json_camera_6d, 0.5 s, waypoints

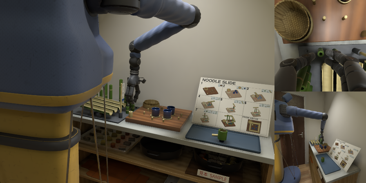R -29 60 1639, -5 98 21, -50 16 -85, 30, tips 0 -27 176, 15 25 178, -15 26 178. Base. Camera 1341, 3 -97 -24
{"arm": {"position": [-0.029, 0.060, 1.639], "rotation": [0.866, 0.150, -0.477, -0.498, 0.160, -0.852], "gripper": 0.030, "thumb": [0.000, -0.027, 0.176], "index": [0.015, 0.025, 0.178], "middle": [-0.015, 0.026, 0.178]}, "base": [0.000, 0.000, 0.000]}

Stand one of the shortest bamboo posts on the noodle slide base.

{"arm": {"position": [-0.029, 0.091, 1.646], "rotation": [0.866, 0.151, -0.477, -0.497, 0.158, -0.853], "gripper": 0.030, "thumb": [0.000, -0.027, 0.177], "index": [0.015, 0.025, 0.178], "middle": [-0.015, 0.025, 0.178]}, "base": [0.000, 0.000, 0.000]}
